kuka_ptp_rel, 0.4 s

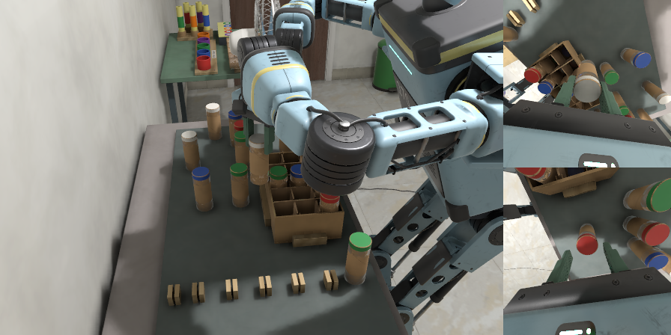R joints 115 51 -98 128 88 -85 -18, 383 -200 158, 1 0 -100, 100 9 1, 58. L joints 113 28 -82 102 -87 98 -56, 469 98 240, 1 0 -100, 77 -64 1, 43. Torso joints 449. Base. Camera 475 909 752, 1 -81 -58, -100 1 -3

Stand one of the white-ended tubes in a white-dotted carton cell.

R: PTP_REL {A1 -0.06, A2 0.01, A3 -0.04, A4 -0.08, A5 -0.03, A6 0.05, A7 -0.09}
L: PTP_REL {A1 0.64, A2 2.91, A3 2.66, A4 16.51, A5 4.81, A6 1.04, A7 14.14}
L: GRIP(38.0)
